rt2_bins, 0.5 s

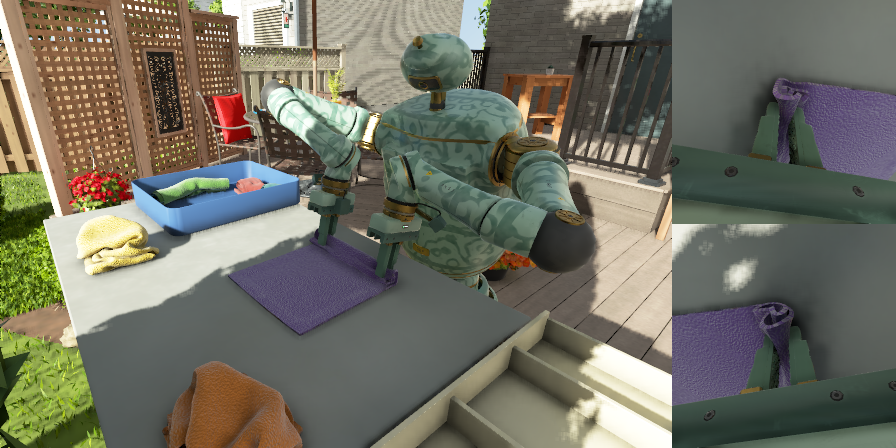R 456 -66 824, 21 0 -98, -97 -10 -21, 11. L 449 129 825, 21 -3 -98, 98 3 21, 12. Base. Camera 975 620 1232, -58 -72 -39, -78 62 1

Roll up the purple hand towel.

0 112 128 134 127 178 127 239 113 128 133 127 179 127 240 128 128 128
